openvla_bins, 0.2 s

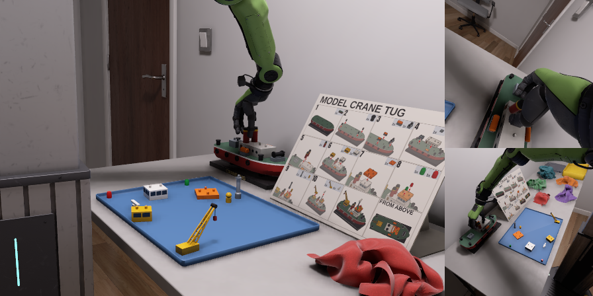R 67 -49 1449, -2 98 22, -40 -21 89, 46, tips 15 16 124, 23 77 125, 6 77 125, -10 41 65. Base. Camera 397, 2 -98 -22

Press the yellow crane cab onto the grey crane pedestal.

129 110 124 119 117 139 121 128 128 128 128 128 128 128 128 128 128 128 128 128 128 128
